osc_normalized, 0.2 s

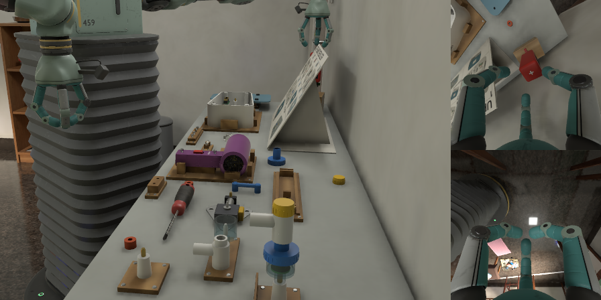R 403 -280 150, 0 0 -100, 16 -99 0, 13, tips 0 -15 133, 13 7 132, -13 8 133. L 307 751 262, 0 0 -100, -47 89 0, 62, tips 0 39 147, 33 -19 147, -33 -19 147. Base. Camera 1286 -687 396, -67 67 -31, 70 71 1

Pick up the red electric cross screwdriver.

[0.000, 0.000, 0.000, 0.000, 0.000, 0.000, 0.81, 0.000, 0.000, 0.000, 0.000, 0.000, 0.000, 0.000, 0.000, 0.000, -0.002, 0.060, -0.168, 0.000, 0.000, 0.000, 0.16, 0.000, -0.006, 0.000, -0.009, 0.000, 0.000, 0.008, 0.000, 0.000, 0.000, 0.000, 0.000]
